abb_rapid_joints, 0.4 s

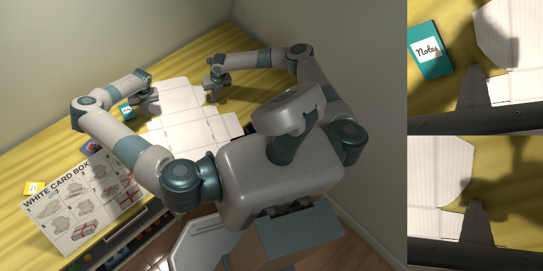R joints 76 17 -111 72 85 -62 59, 658 -98 13, -1 0 -100, 0 -100 0, 0. L joints 73 33 -103 78 80 -65 49, 652 239 16, -1 0 -100, 0 -100 0, 0. Torso joints 849. Base. Camera -229 350 1367, 45 -22 -86, -30 -95 8
T_ROB_R: MoveAbsJ [76.3,17.1,-110.9,72.0,84.7,-62.5,58.8], vmax, fine, tool0;
T_ROB_R: g_MoveTo 0.0;
T_ROB_L: MoveAbsJ [72.8,33.1,-103.5,78.3,79.7,-65.3,49.2], vmax, fine, tool0;
T_ROB_L: g_MoveTo 0.0;
Set_torso [848.8];
Set_base [0.0,0.0,0.0];

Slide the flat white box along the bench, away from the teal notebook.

T_ROB_R: MoveAbsJ [75.4,16.5,-111.0,70.5,84.3,-61.9,58.2], vmax, fine, tool0;
T_ROB_L: MoveAbsJ [71.9,32.5,-103.4,76.9,79.2,-64.4,48.7], vmax, fine, tool0;
Set_base [-0.1,0.1,0.0];
